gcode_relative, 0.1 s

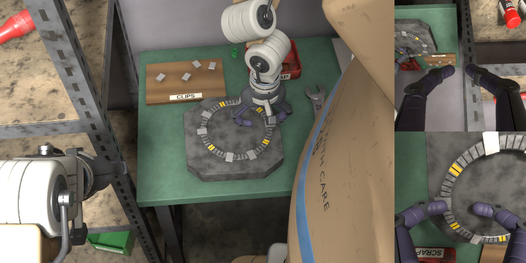R 189 -317 48, 1 0 -100, 96 27 1, 31, tips 0 -24 130, 0 23 131. L 421 -32 289, 15 -54 -83, 97 26 0, 14, tips 0 15 146, 0 -15 147. Base. Camera 168 264 896, 15 -53 -83, -98 -19 -6

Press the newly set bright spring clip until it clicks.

T1 G91 G1 X0.2 Y-0.1 Z-2.8 A-0.1 B0.2 C0.0 S31.4
T2 G91 G1 X-0.3 Y-0.1 Z0.1 A0.0 B0.0 C0.0 S14.2
